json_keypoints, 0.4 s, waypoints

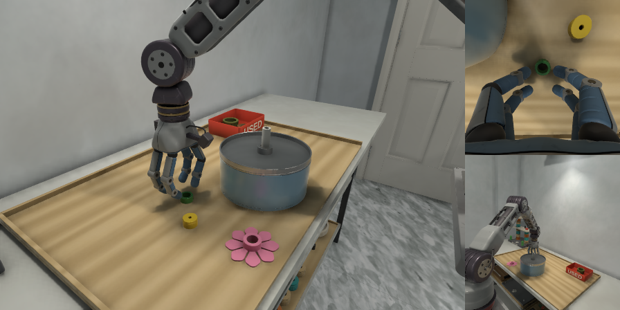R 884 283 42, 0 0 -100, 0 100 0, 35, tips 18 -26 146, 18 25 146, -18 25 147, -18 -25 147. Base. Camera 509 640 362, 50 -75 -44, -83 -56 1
{"arm": {"points": [884.2, 282.8, 162.2, 883.6, 255.4, 42.2, 883.8, 310.1, 42.2], "thumb": [18.1, -25.7, 146.3], "index": [18.4, 25.0, 146.5], "middle": [-18.4, 24.9, 146.6], "ring": [-18.4, -25.3, 146.5]}, "base": [0.0, 0.0, 0.000]}

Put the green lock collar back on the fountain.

{"arm": {"points": [883.5, 283.4, 144.8, 883.1, 269.0, 24.8, 883.1, 297.7, 24.8], "thumb": [18.1, -18.4, 146.3], "index": [18.4, 20.4, 146.5], "middle": [-18.4, 19.1, 146.6], "ring": [-18.4, -19.4, 146.6]}}
